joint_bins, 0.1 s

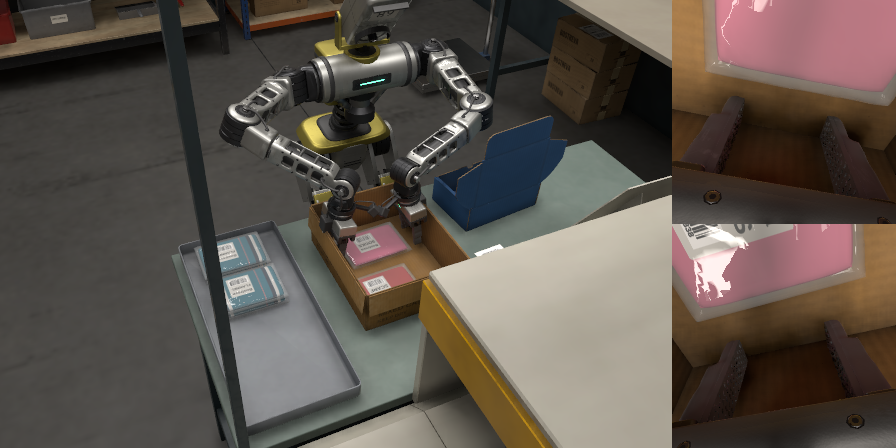R joints 107 45 -121 99 93 -77 -39, 459 -263 32, 0 -16 -99, 100 0 0, 60. L joints 89 -2 -100 69 90 -89 -18, 458 -38 19, 0 15 -99, -100 -1 0, 60. Torso joints 327. Base. Camera 1590 -729 1200, -69 29 -66, 39 92 0

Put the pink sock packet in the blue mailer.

125 128 129 126 129 131 125 140 127 129 130 129 128 130 129 138 128 128 128 128
